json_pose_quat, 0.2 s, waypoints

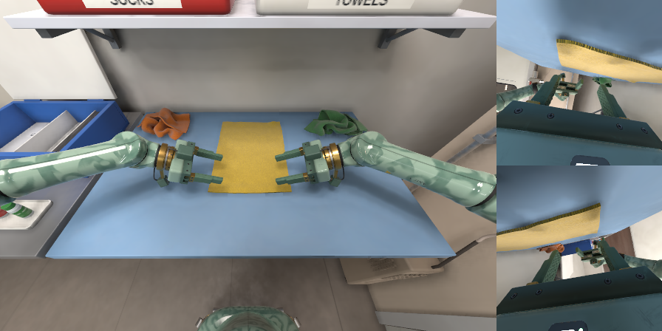R 505 -92 857, 8 90 -44, -100 9 0, 75. L 505 86 861, 10 -90 -43, 100 10 1, 73. Base. Head 0 50. Camera 206 0 1229, 64 0 -77, 0 -100 0
{"right": {"position": [0.505, -0.092, 0.857], "rotation": [0.390, -0.573, 0.625, 0.359], "gripper": 0.075}, "left": {"position": [0.505, 0.086, 0.861], "rotation": [0.400, 0.570, 0.624, -0.354], "gripper": 0.073}, "base": [0.000, 0.000, 0.000], "head": [-0.001, 0.873]}

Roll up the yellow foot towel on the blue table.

{"right": {"position": [0.506, -0.092, 0.857], "rotation": [0.391, -0.575, 0.623, 0.358]}, "left": {"rotation": [0.401, 0.571, 0.622, -0.355], "gripper": 0.076}}
